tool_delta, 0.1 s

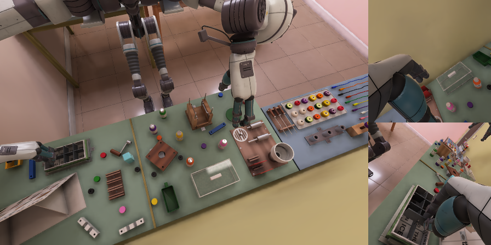R -573 690 156, 6 100 -7, 96 -4 29, 0, tips 21 49 153, 30 67 155, 6 68 154. L 153 467 285, 0 100 0, -27 0 96, 119, tips 22 14 152, 30 -130 154, 6 -130 154. Base. Camera 767, 0 91 42, 100 0 0

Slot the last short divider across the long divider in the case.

R499500501500498501500t502514494i500490496m499495498 L500500500
